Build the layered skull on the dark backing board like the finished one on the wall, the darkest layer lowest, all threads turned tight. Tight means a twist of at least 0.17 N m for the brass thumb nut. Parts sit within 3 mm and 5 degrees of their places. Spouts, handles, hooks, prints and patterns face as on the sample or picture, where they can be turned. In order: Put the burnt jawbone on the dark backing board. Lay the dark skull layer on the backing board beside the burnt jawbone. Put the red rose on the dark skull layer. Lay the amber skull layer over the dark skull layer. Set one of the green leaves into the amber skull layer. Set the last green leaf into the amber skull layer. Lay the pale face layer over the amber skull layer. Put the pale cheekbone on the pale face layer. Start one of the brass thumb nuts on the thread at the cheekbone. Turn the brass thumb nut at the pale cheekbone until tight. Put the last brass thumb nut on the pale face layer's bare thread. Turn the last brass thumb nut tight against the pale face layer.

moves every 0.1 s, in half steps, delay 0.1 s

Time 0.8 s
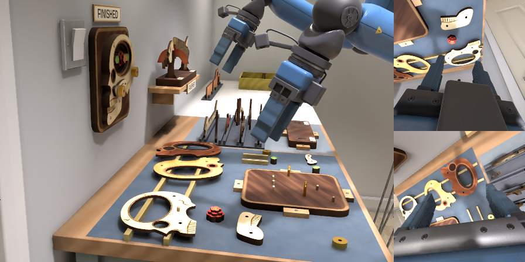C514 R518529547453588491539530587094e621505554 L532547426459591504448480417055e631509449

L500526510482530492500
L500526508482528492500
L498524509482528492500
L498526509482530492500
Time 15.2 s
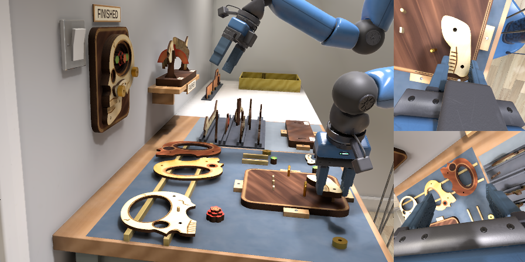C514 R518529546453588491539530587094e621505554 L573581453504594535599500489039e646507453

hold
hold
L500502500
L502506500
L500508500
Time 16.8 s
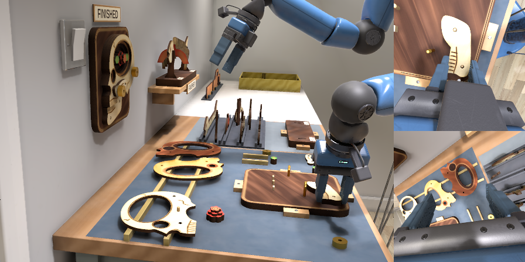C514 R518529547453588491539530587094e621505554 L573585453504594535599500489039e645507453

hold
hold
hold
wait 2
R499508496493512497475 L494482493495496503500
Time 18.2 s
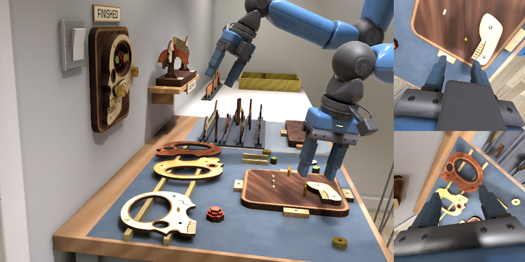C514 R517539542457590491574541554069e620504553 L561570448481598508597518517048e652506451

R496524491484532494500 L455456492495466512500
R495524489484534494500 L451454493502464508500
R497524488485534495500 L453460495507466504500
R498524490486532495500 L462476495506474501500
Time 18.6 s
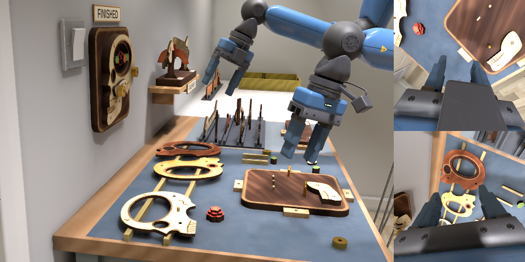C514 R516544540459591491586542528069e618504553 L551560446472596499587525542048e648507449

R498524490486532493500 L470492497504482501500
R496524491484532494500 L484500500502490501500
R496524491484534494500
R498522490486534493500
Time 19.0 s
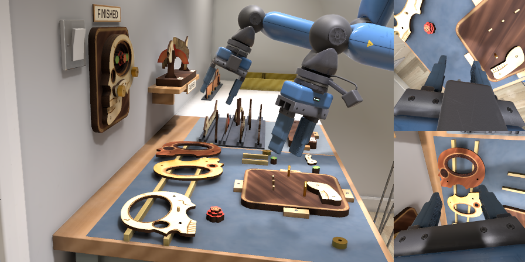C514 R514550538461592490592539496069e617503552 L546558446472596499581524553048e642508449

R497522488486532495500
R497524488486532495500
R498524490486534493500
R496524491486534493500
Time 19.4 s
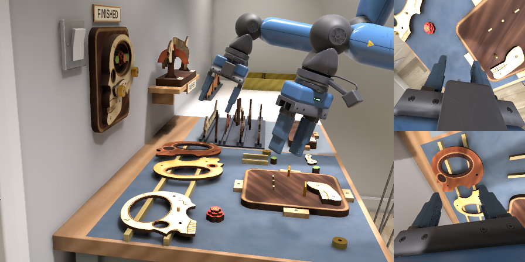C514 R514555535463592490590533472069e615503551 L546558446472596499582525552048e642508449

R495524489486534493500
R497524488488534493500
R498524490488534495500
R498524490488534495500
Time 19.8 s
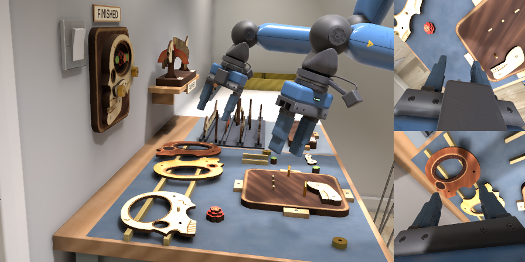C514 R513561533465593491579524443069e612502550 L546558446472596499582524552048e642508449

R497524488486534495500
R495524489486532493500
R496524491488532493500
R496526491488534495500
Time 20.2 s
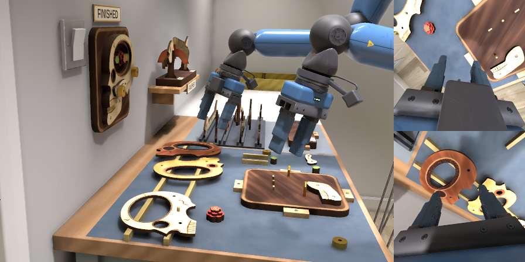C514 R512567530468594490562513423069e609500549 L546558446472596499582524552048e642508449

R495526489488534495500
R497528488488534493500
R495528489490534492500
R494528491493528496500
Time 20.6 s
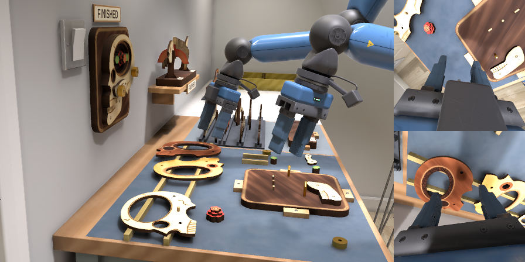C514 R511573528470595490543504410069e606499548 L546558446472596499582524552048e642508449

R494524493493520497500
R497514497
hold
R502498500500500500500
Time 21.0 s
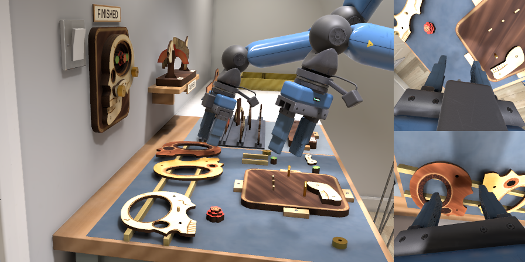C514 R510577527470595490531500405069e602497547 L546558446472596499582524552048e642508449

R502498500
R500502500
R496512499
R491522498
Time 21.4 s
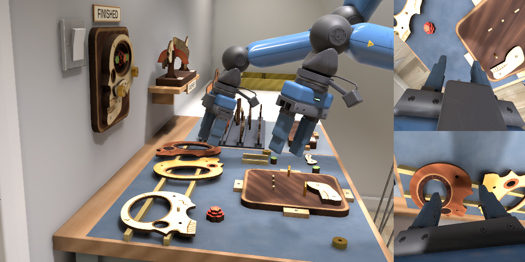C514 R510578527470595490531500405069e602497547 L546558446472596499582525552048e642508449

R491526498
R493526497
R493522497
R495516497
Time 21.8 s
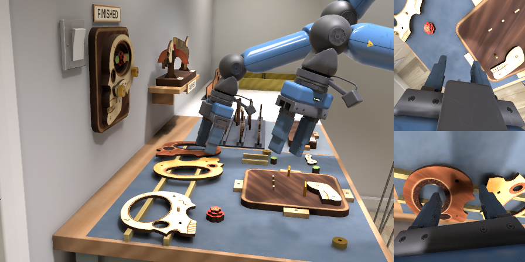C514 R508583526471595490531500405069e597493546 L546558446472596499582524552048e642508449

hold
R500500500
hold
hold
R500500500500500500481
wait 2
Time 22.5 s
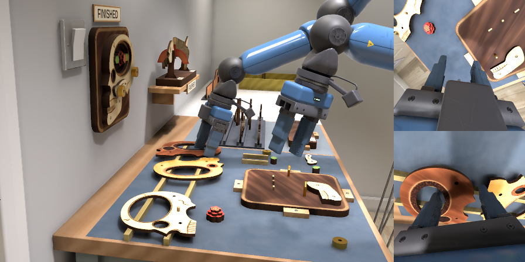C514 R508585526470595490531500405069e594491545 L546558446472596499582524552048e642508449

hold
hold
hold
hold
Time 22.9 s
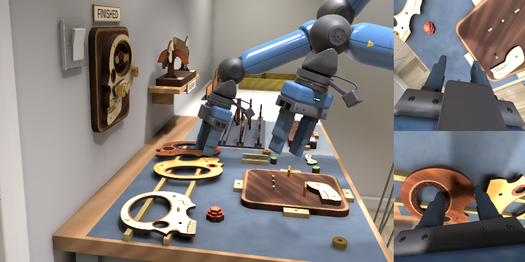C514 R508585526470595490531500405054e594491545 L546558446472596499582524552048e642508449

hold
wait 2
R503482497500496500505
R510464491501492498500
R524458480503482497500
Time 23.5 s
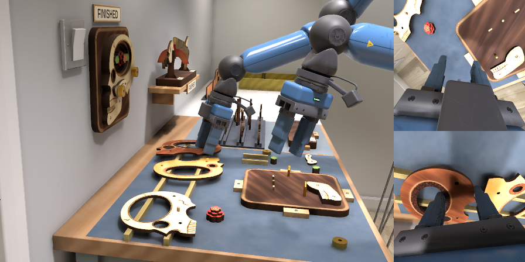C514 R509581525471595490534500406054e598494545 L546559446472596499582524552048e642508449

R538464468505470497500 L502498500
R543474465505466495500
R543482463503466495500
R541490464503466495500
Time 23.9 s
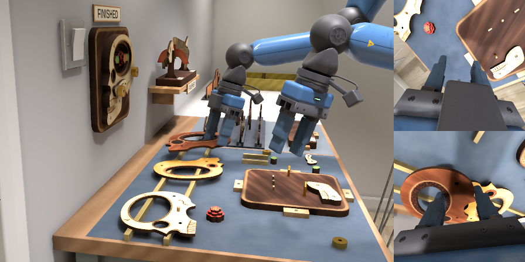C514 R516575519476596487553502415054e604497545 L546558446472596499582525552048e642508449

R541492466503464495500
R541492466501464496500
R541492464500466498500
R543494465500466498500
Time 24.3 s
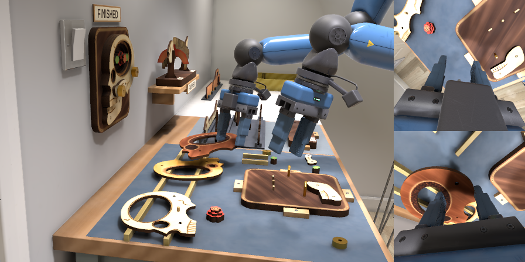C514 R525573511483597483574501433054e610500544 L546558446472596499582524552048e642508449

R543494465500466498500
R541494466500466498500
R541492464500466498500
R541492464500466498500
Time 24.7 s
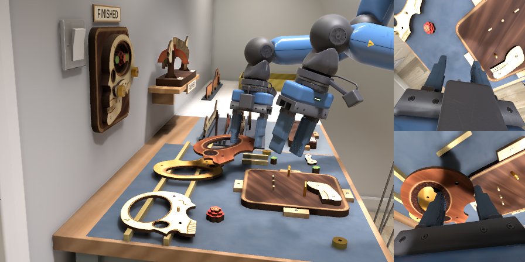C514 R535572503490597480589500455054e614502543 L546558446472596499582524552048e642508449

R543494465498464499500
R543494465496464499500
R543492463496466499500
R541492466496466499500
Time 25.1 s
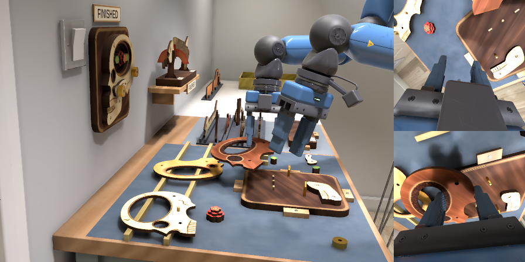C514 R544571495496597476598499481054e618503542 L546558446472596499582524552048e642508449

R541494466496466499500
R541498464496466501500
R541502466494466501500
R541508466492466500500
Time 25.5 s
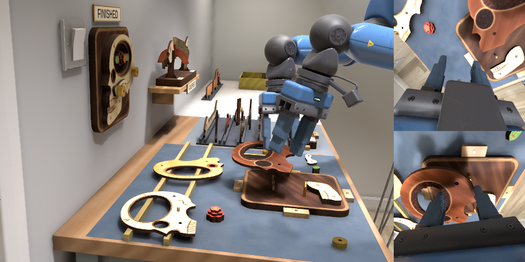C514 R554570487503596473600499508054e621504541 L546558446472596499582524552048e642508449

R538516468494470501500
R526524479496480501500
R512526491498490500500
R503516497
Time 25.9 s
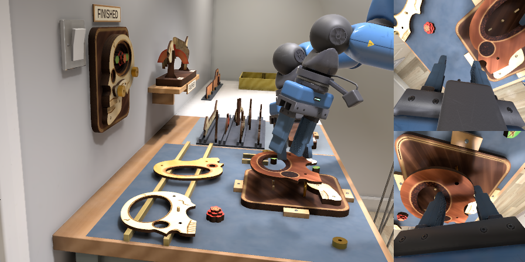C514 R560574481508595470596500527054e623504540 L546558446472596499582524552048e642508449

hold
hold
hold
R500500500496502499500
R500504500494502499500
